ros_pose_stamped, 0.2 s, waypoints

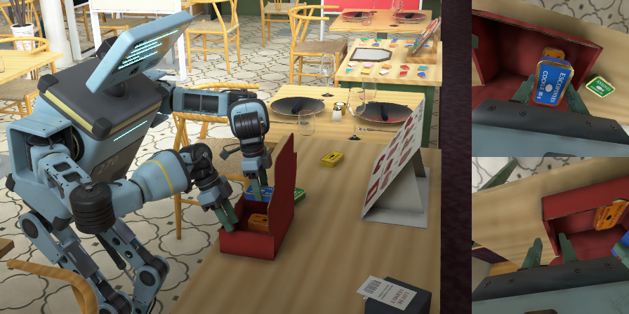R 569 -118 881, 44 5 -89, -14 99 -1, 34. L 587 46 901, 17 3 -99, -14 99 0, 57. Base. Camera 1196 -1307 1692, -41 81 -42, 90 44 -4
right_pose: {position: {x: 0.5687, y: -0.1184, z: 0.8814}, orientation: {x: -0.067, y: 0.971, z: 0.012, w: 0.230}}
right_gripper: {position: 0.0341}
left_pose: {position: {x: 0.5870, y: 0.0464, z: 0.9007}, orientation: {x: -0.072, y: 0.994, z: 0.009, w: 0.086}}
left_gripper: {position: 0.0574}
base: {forward: 0.0000, left: 0.0000, turn_left: 0.000}

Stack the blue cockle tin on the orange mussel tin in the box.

right_pose: {position: {x: 0.5684, y: -0.1179, z: 0.8817}, orientation: {x: -0.067, y: 0.971, z: 0.012, w: 0.230}}
left_pose: {position: {x: 0.5869, y: 0.0472, z: 0.9012}, orientation: {x: -0.072, y: 0.994, z: 0.006, w: 0.087}}
left_gripper: {position: 0.0514}
base: {forward: 0.0000, left: 0.0001, turn_left: 0.000}
